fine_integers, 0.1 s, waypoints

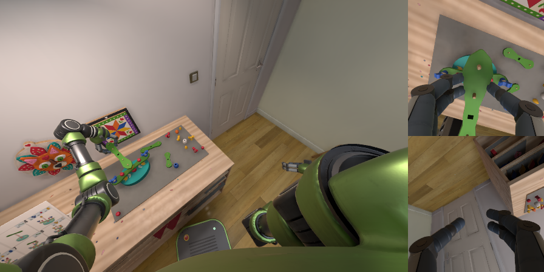R 316 -596 209, 62 16 -76, -1 98 20, 35, tips 0 -27 146, 12 25 147, -12 26 147. L 660 397 280, -3 -1 -100, 63 -78 -1, 33, tips 0 25 145, 12 -26 147, -12 -24 147. Base. Camera 106 -19 963, 58 -16 -80, -26 -97 0
31638,-59590,20936,781,24551,2551,3522,0,-2685,14583,1152,2506,14686,-1151,2587,14727,66010,39679,28036,29620,10448,-519,3282,0,2508,14470,1151,-2590,14664,-1152,-2379,14658,0,0,0

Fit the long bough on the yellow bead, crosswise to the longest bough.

31585,-59660,20916,785,24547,2561,3511,0,-2693,14579,1152,2557,14679,-1152,2632,14719,66010,39679,24536,29596,10471,-656,1830,0,282,13622,1151,-500,13973,-1151,-491,14047,-1,0,-11
